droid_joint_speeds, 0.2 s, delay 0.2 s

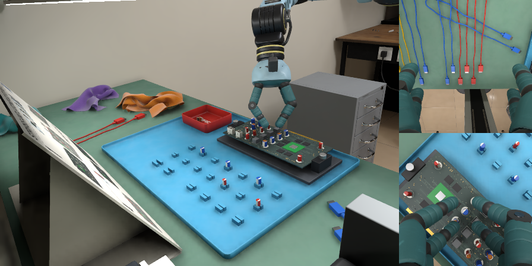R joints 77 94 -89 128 -91 56 -105, 407 -300 86, 29 31 -91, 73 -69 0, 16, tips 19 -16 131, 19 16 131, -19 16 131, -19 -16 131. L joints 96 27 -73 87 -86 111 -29, 489 103 267, 0 0 -100, 0 -100 0, 112, tips 19 66 131, 19 -66 131, -19 -66 131, -19 66 131. Torso joints 656. Base. Camera 890 139 381, -50 -75 -43, -81 58 -9

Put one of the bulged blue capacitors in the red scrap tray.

[-0.02, 0.00, -0.01, 0.00, -0.02, -0.02, 0.01, 0.88, 0.000, 0.000, 0.000, 0.000, 0.000, 0.000, 0.000, 0.000, 0.000, 0.000, 0.000, 0.000, 0.00, 0.00, 0.00, 0.00, 0.00, 0.00, 0.00, 0.00, 0.000, 0.000, 0.000, 0.000, 0.000, 0.000, 0.000, 0.000, 0.000, 0.000, 0.000, 0.000, 0.000, 0.000, 0.000, 0.00]
